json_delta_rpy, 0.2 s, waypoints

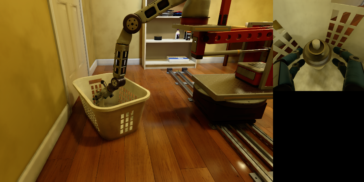R 945 -104 138, 61 -42 -68, -57 -82 0, 81, tips 18 -49 147, 18 48 147, -18 48 147, -18 -48 146. Camera 746 1048 704, -7 -91 -41, -100 7 0

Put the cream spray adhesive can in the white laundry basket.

{"arm": {"position": {"x": -1.0, "y": 1.1, "z": 33.0}, "rotation": {"roll": 0.1, "pitch": 0.1, "yaw": 0.1}, "grip": 0.79, "thumb": {"thumb_x": 0.0, "thumb_y": -10.0, "thumb_z": 0.0}, "index": {"index_x": 0.0, "index_y": 11.0, "index_z": 0.0}, "middle": {"middle_x": 0.0, "middle_y": 11.0, "middle_z": 0.0}, "ring": {"ring_x": 0.0, "ring_y": -11.0, "ring_z": 0.0}}}
